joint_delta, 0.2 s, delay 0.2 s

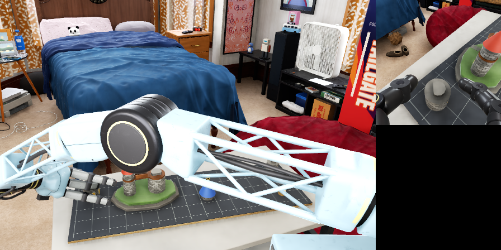R joints -66 80 5 43 118 -86 35, 593 706 96, 70 -51 -50, -58 -82 1, 68, tips 0 -47 176, 30 123 158, 0 44 178, -30 123 159. Torso joints 564. Camera -224 386 706, 89 -1 -45, 0 -100 2

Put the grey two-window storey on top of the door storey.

R495542482468513515504501t500500500i500502499m500500500r500502498
